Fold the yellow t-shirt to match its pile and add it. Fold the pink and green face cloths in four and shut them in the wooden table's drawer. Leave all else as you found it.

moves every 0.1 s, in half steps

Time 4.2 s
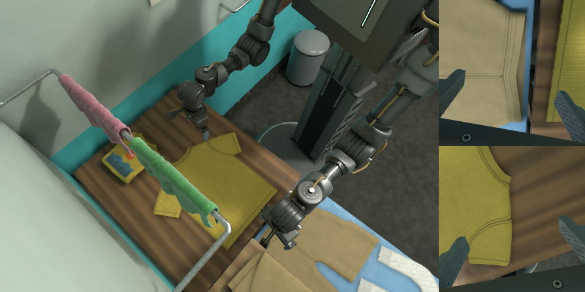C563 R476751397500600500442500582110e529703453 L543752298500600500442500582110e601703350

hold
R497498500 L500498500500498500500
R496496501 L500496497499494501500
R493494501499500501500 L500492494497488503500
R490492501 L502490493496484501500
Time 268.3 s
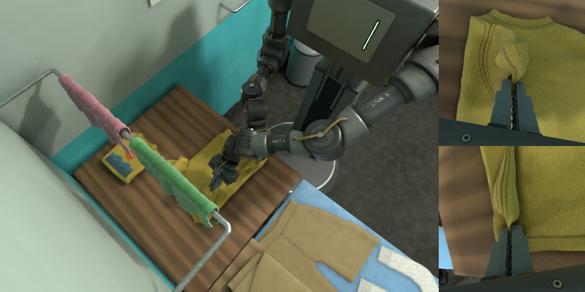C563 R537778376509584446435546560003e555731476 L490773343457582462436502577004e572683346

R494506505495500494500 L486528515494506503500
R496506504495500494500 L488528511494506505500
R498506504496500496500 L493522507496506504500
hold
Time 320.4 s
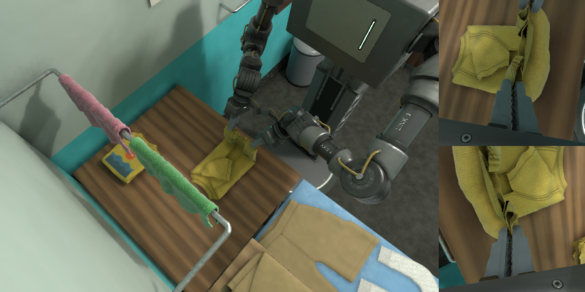C563 R508751395473589463440454435004e536729487 L528750377439579501560546565004e590677313

R462496461503500497500e518508436 L462498461504500496500
R464500463504500496500e508504437 L465498464504500496500
R465502464506500495500e505500437 L466500466506500495500
R466502466506500495500e500496441 L468504464506500495500
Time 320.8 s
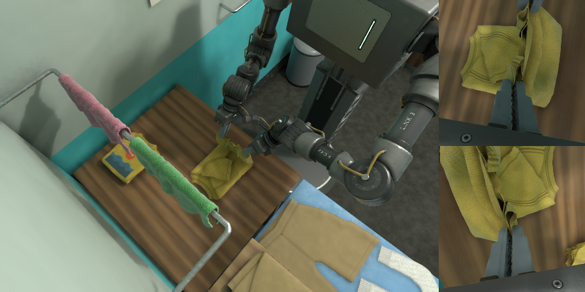C563 R500751387476591466438459433004e540730473 L520750369442581503562542567004e590673311

R468504467504500496500e496494442 L466504466506500495500
R468504467504500496500e492492446 L468504467506500495500
R468504467506500495500e486490445 L469506466506500495500
R468506467506500495500e483488445 L469506466506500495500
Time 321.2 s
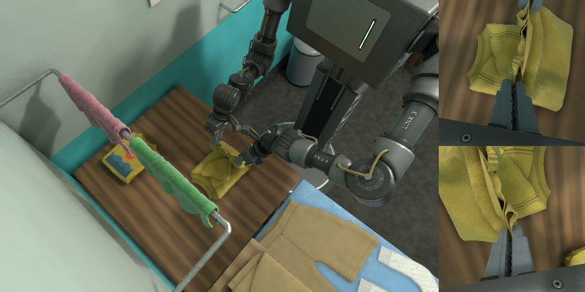C563 R493752380480593470437464431004e538728461 L513751362445583507563536569004e590670310

R469508469507502496500e481488449 L469506469506500495500
R471506467507500496500e480484451 L469506469507500493500
R470506470507500493500e480482451 L470508470507500493500
R472508472506500492500e477480451 L472508469507500493500
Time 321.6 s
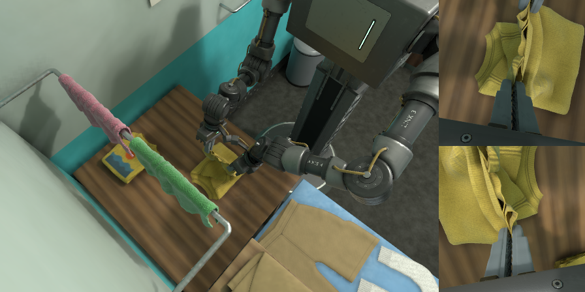C563 R486754373484595475435470430004e534725450 L506753355449585512565529570004e588669311

R473510470507500493500e476478452 L473510470507500493500
R473510470507500493500e474476453 L473510470507500493500
R473510473507500493500e474476459 L473510473507500493500
R484506482504500496500e484486474 L484506482504500496500
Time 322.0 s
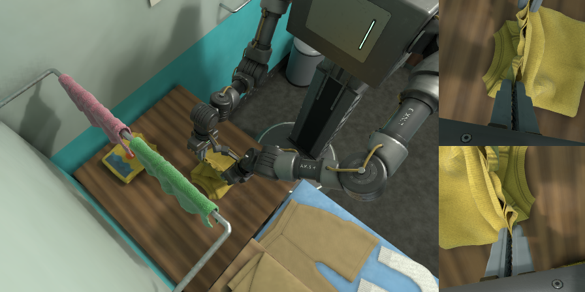C563 R480756367489597480434478428004e529720440 L501755349453587516566522572004e584668313

R495500494
L501498501
hold
hold
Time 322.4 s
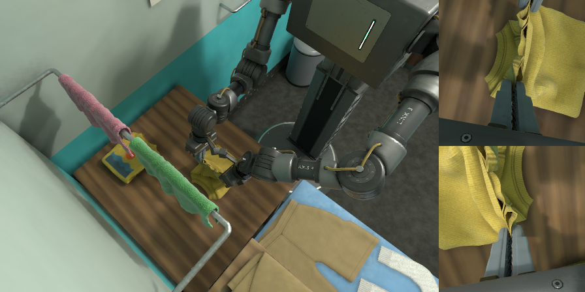C563 R480756366490598481434479428004e528720439 L500755348454587517566521572004e584668314

hold
R497502500 L497502500
hold
R499500501
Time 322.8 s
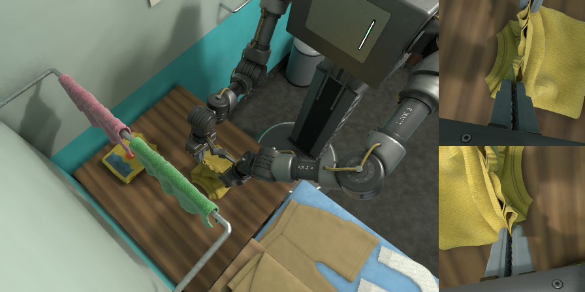C563 R479757366490598481434479428004e528720439 L500756348454587517566521572004e583668314

hold
hold
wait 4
L500500500
R500508500e499508499 L500508500e500510500
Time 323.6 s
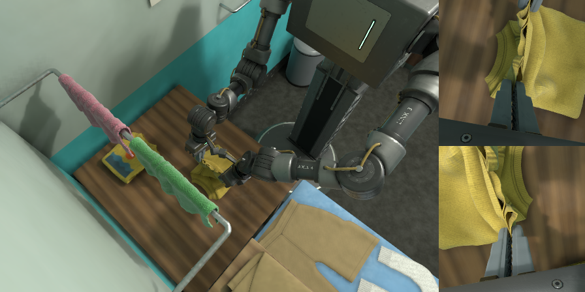C563 R479757366490598481434479428004e528720439 L500756348454587517566521572004e583668314

R500524500e499522499 L500524500e500526500
R500540500e500538500 L500542500e500540503
R500550500e501544501 L500550500e500548503
R500554500e501544501 L500554500e500550503
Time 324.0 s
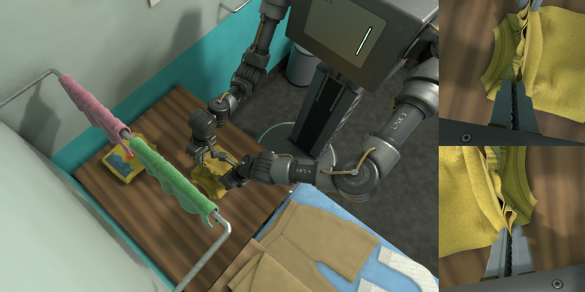C563 R479764366490598481434479428004e528726439 L500764348454587517566521572004e583676314

R501546501e500542500 L500546500e500544500
R503540500e500542500 L501540499e500542500
R500532500e499542499 L501532499e500536497
R500520500e497532497 L500520500e500524497
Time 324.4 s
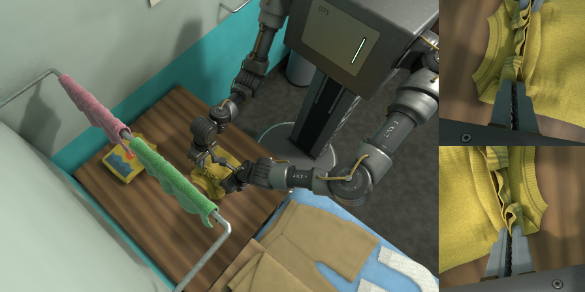C563 R479773366489598481434479428004e528736440 L500773348454587517566521572004e584685314

Re499514499 Le500510497
L500498500
hold
hold
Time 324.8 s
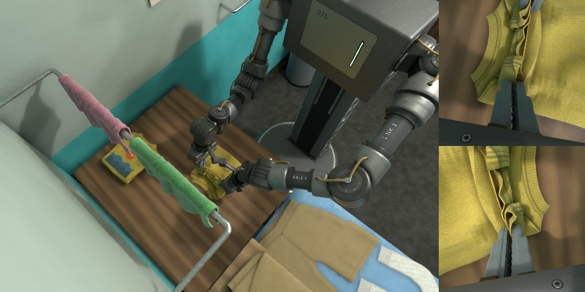C563 R479774366490598481434479428004e528737439 L500773348454587517566521572004e584686314

R496504496504500496500 L496504496504500496500
R492506491509500492500 L492506491509500492500
R489506488510500491500 L489506488509500492500
R489506488509500492500 L489506488509500492500
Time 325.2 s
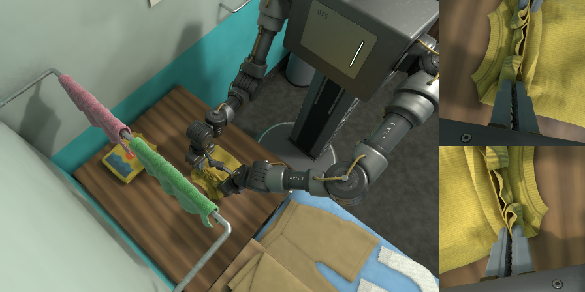C563 R478775365494599485433485427004e526734435 L498774346458588521567515573004e582686316

R491506490509500492500 L489506488509500492500
R491506490510500493500 L489506488509500492500
R491506490510500493500 L491506487508500490500
R492504488507500493500 L491504490506500492500
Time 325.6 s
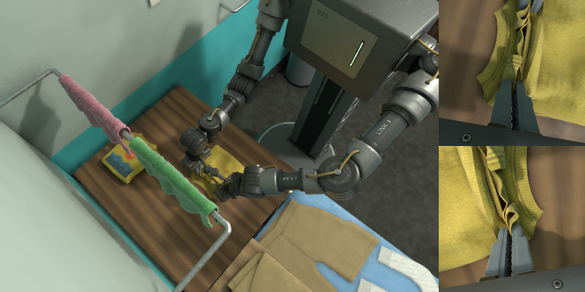C563 R476776362499600493432494427004e522730429 L496775344463589527568506573004e577685320

L493502493504500496500
R499500499501500499500
hold
hold
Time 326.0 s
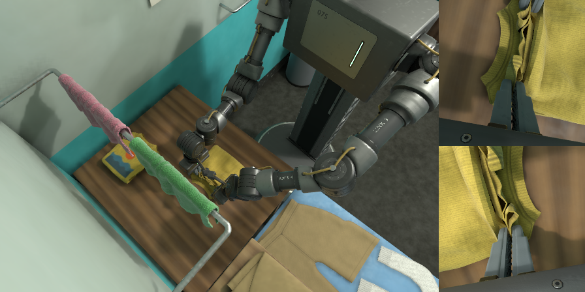C563 R475777362501600494432497427004e520728427 L495776343465589529568503573004e575685321

hold
hold
R499502499500500500524 L500502500501500501524
hold
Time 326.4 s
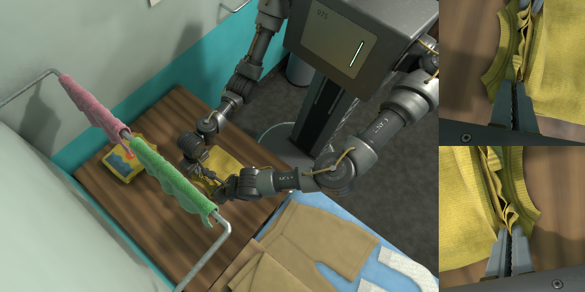C563 R475777361501600494432497427004e520728427 L495776343464589529568503573004e576685321

R499500499499500501500 L500500497500500503500
R499500499 L499500496501500504500
R497500500499500501500
R496500496 L497502497500498503500
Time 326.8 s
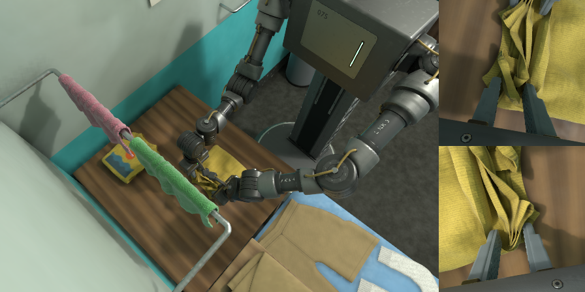C563 R475777361501600493432496427028e520728427 L495776342463588530568504573028e577686320

R493502493496500501500 L493500495498500504500
R491500490493500504500 L489500491497500505500
R487500485493500507500 L487500485494500505500
R483500481495500507500 L484502482493500507500
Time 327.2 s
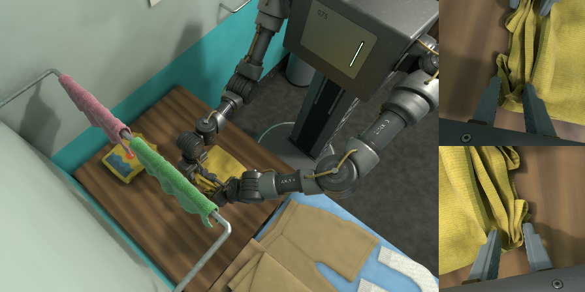C563 R473777359498599490432491427028e520727427 L493776340459587527567508573028e577687321

R481500479494500505500 L481502479493500507500
R481500479494500505500 L481502479494500505500
R485502484494500505500 L485500484494500505500
R489498488494500505500 L489498488494500505500
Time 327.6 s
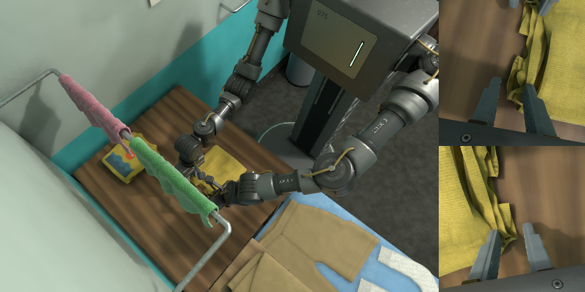C563 R469777355494599486433486427028e519725425 L489776336456587523567515573028e576687322

R496490496503500506500 L496490496501500504500
R500482500511502506500 L501482499510500502500
R501474501517502507500 L504472499515500502500
R504470502518502505500 L506468500515502502500
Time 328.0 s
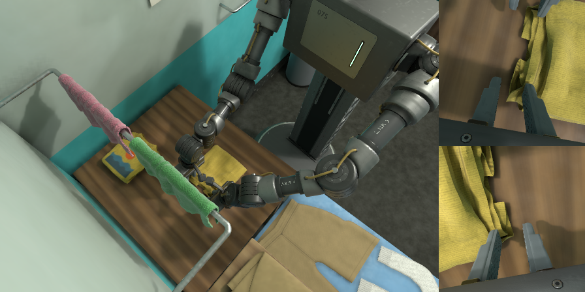C563 R468774354490599492433487427028e516724424 L489773335454584528567512573028e577686320

R507470502518502505500 L506470500515502502500
R510478502520502504500 L507476502514502501500
R510488505523500501500 L508486506517500498500
R512496508527500500500 L509496510522500494500
